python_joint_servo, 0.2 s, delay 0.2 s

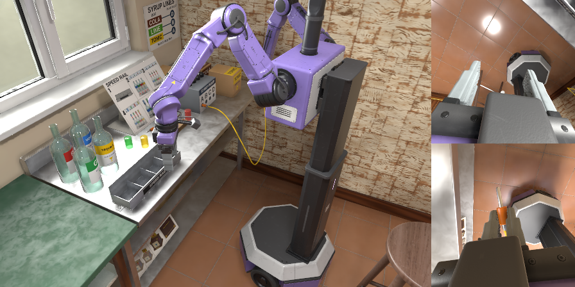R joints 132 6 -6 120 -12 -10 69, 405 -304 845, 4 -5 -100, -87 -50 -1, 14. L joints 155 12 -74 110 43 -64 -37, 213 623 1071, 0 0 -100, 56 -83 0, 69. Torso joints 789. Base. Camera -415 1193 1737, 50 -64 -59, -79 -61 -1
right.servo_j([2.302, 0.097, -0.099, 2.101, -0.204, -0.181, 1.206])
right.gripper.move(0.014)
left.servo_j([2.704, 0.213, -1.293, 1.913, 0.754, -1.115, -0.653])
left.gripper.move(0.069)
torso.move(0.789)
base.move(0.000, 0.000, 0.000)

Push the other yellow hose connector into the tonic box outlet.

right.servo_j([2.302, 0.130, -0.134, 1.995, -0.444, -0.155, 0.925])
right.gripper.move(0.000)
left.servo_j([2.705, 0.210, -1.294, 1.915, 0.754, -1.116, -0.652])
